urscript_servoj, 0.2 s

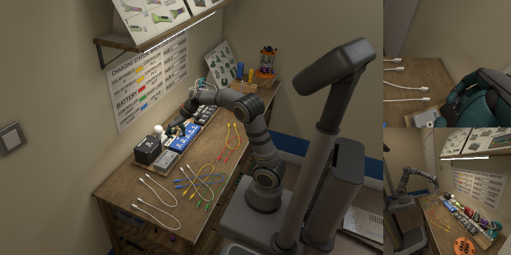R joints 3 20 -23 96 51 64 -79, 499 -56 226, -11 15 -98, 81 58 0, 14, tips 14 21 90, 14 58 92, 5 37 62. Torso joints 572. Base. Camera -15 756 1002, 38 -71 -60, -88 -47 0
servoj([0.0553, 0.3502, -0.4013, 1.6809, 0.8892, 1.1121, -1.3849])
rq_move(211)
set_thumb([0.014, 0.021, 0.090])
set_index([0.014, 0.058, 0.092])
set_middle([0.005, 0.037, 0.062])
set_torso([0.572])
set_base([0.000, 0.000, 0.0000])

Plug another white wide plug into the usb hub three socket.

servoj([0.0081, 0.3047, -0.4062, 1.7686, 0.9218, 0.9763, -1.2251])
rq_move(212)
set_index([0.014, 0.057, 0.092])
